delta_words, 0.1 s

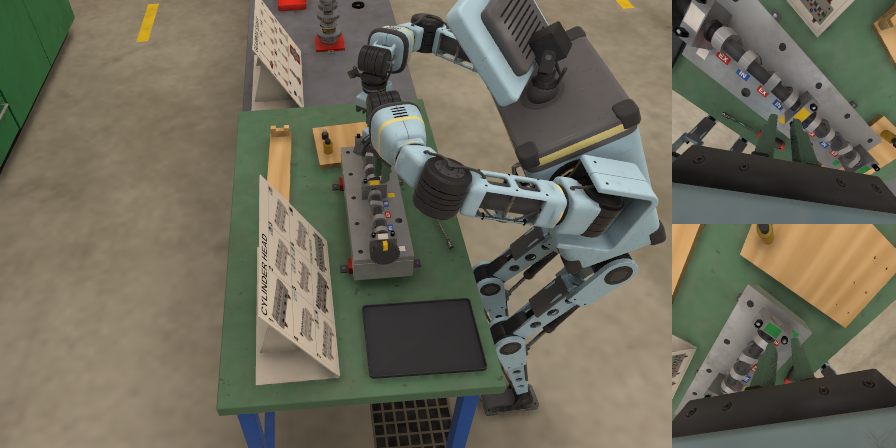R 69 1033 1369, 0 100 0, 59 0 81, 21. L 79 1021 1147, -1 100 0, -56 0 83, 20. Base. Camera 1229, -3 72 69, 100 4 0

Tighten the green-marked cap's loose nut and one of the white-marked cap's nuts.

R left 1 up 3 ccw 10 L left 3 up 1 near 23 ccw 23 B500500500
